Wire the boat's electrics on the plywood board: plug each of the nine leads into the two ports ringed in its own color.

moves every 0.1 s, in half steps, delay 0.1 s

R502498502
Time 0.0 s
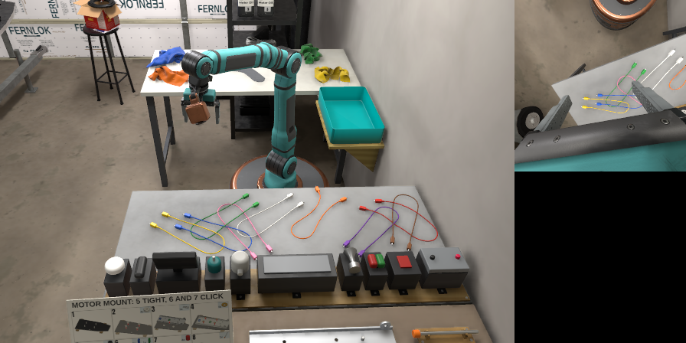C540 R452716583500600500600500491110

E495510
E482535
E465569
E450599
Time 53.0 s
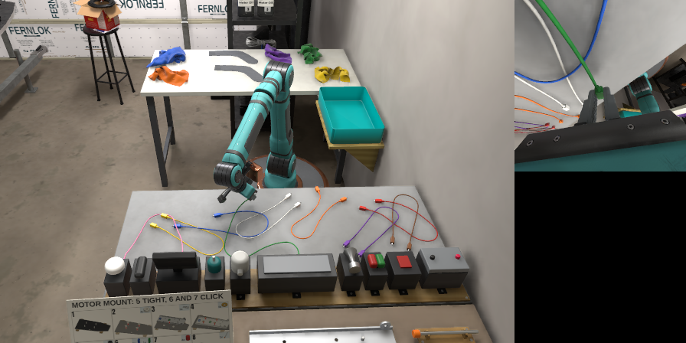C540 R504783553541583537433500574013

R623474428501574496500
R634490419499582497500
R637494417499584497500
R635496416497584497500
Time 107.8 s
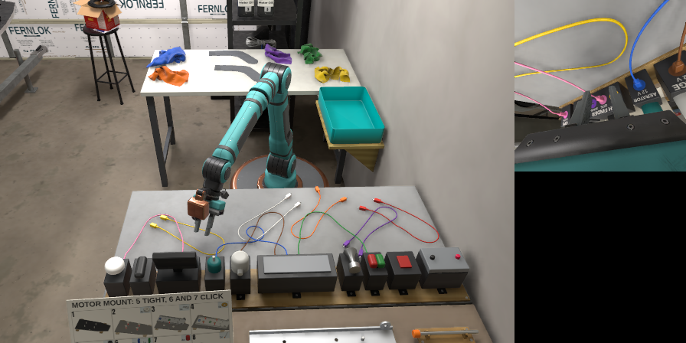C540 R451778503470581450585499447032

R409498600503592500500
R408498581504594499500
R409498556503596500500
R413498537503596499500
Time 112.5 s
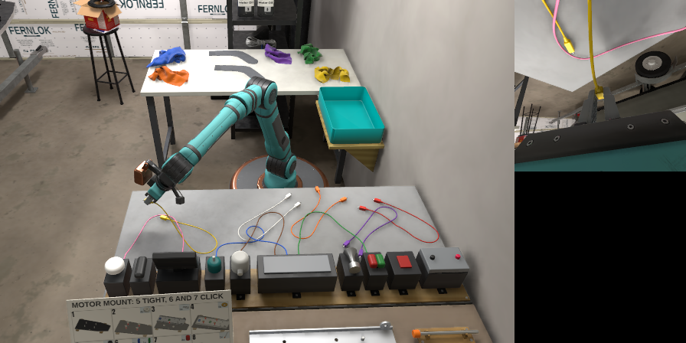C540 R403761527440579511469490405013

R489366524481476514500
R492366523481476513500
R492366518482478512500
R494366513482478511500
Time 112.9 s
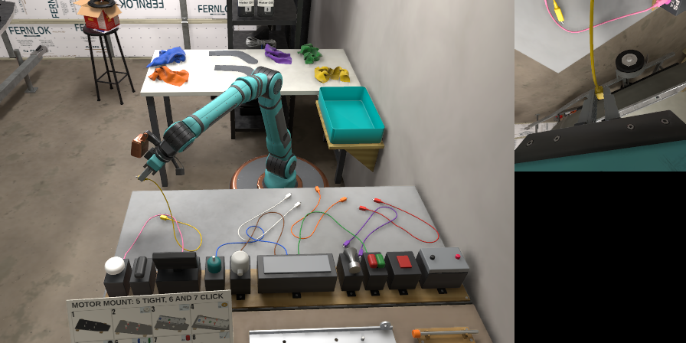C540 R401736532434574493485477404013

R497368505481478511500
R500366500479478510500
R502366498478478509500
R502364496480478508500
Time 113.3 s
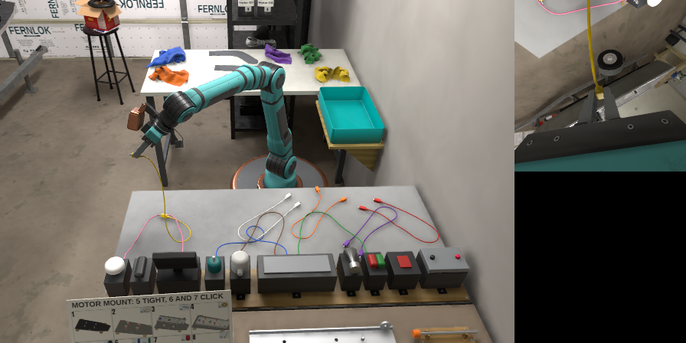C540 R400715532431569477498467406013

R504366494480478508500
R504368494480480505500
R504374496479480504500
R505380497479482503500
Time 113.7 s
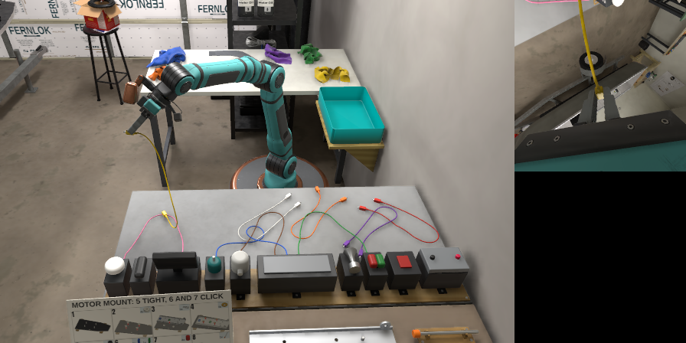C540 R400687531434561457514454412013

R505394497483484503500
R504408499485486503500
R504426499487488503500
R504438499489490501500
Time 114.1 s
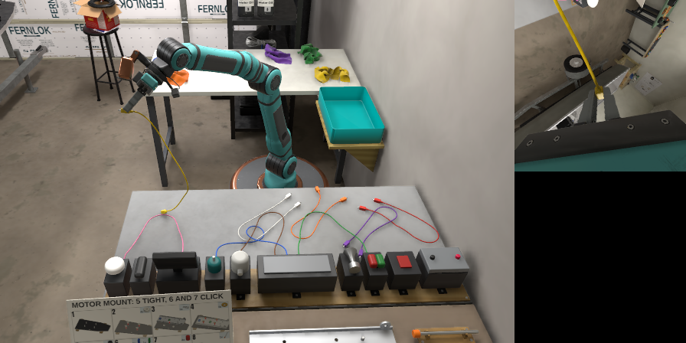C540 R400668530438555444524445420013

R504444501491492501500
R504450501492494499500
R502452501494496500500
R504452499494496500500
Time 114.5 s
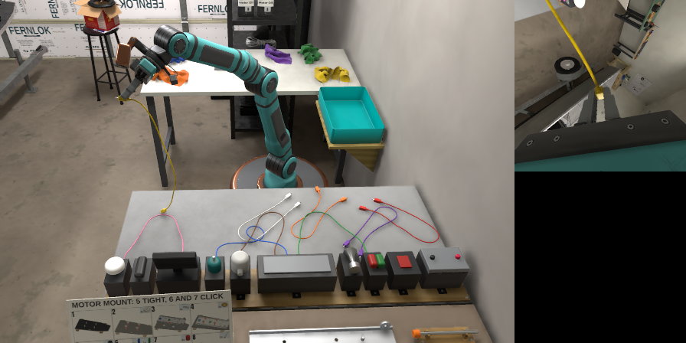C540 R400658530441552438527441424013

R504446499494494500500
R504444501494494500500
R504450501496496500500
R504462501496496500500
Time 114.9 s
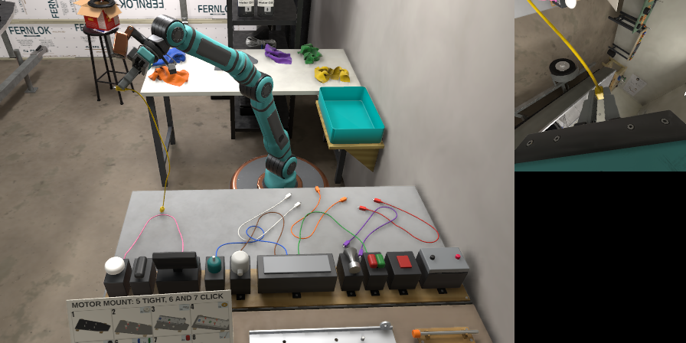C540 R400649529443550435530438427013

R504476502497498501500
hold
hold
hold
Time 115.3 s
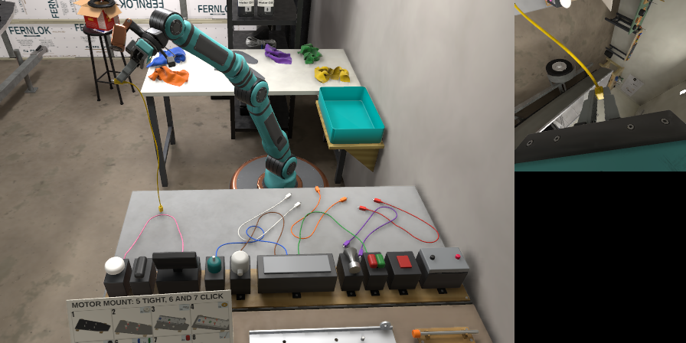C540 R400646529444549433531438428013

hold
hold
hold
R509502504500498500500
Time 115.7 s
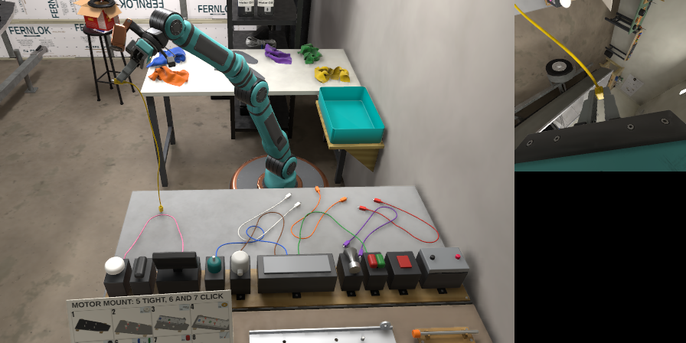C540 R400645529444549433531438428013

R521510507502496501500
R547528516504490500500
R576548525508486501500
R609560535510480502500
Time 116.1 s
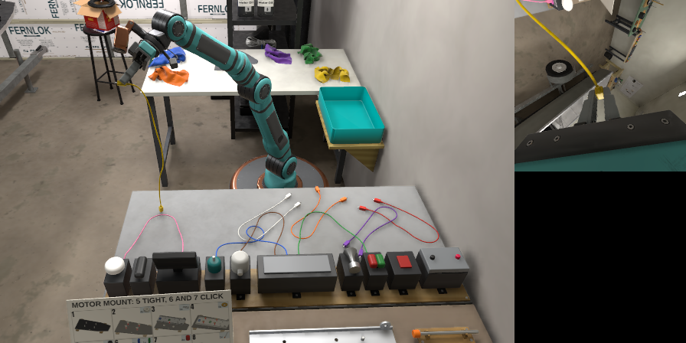C540 R405649530446550432534439428013

R632562540514474503500
R645548543517470502500
R646530543518470501500
R650514544517470504500
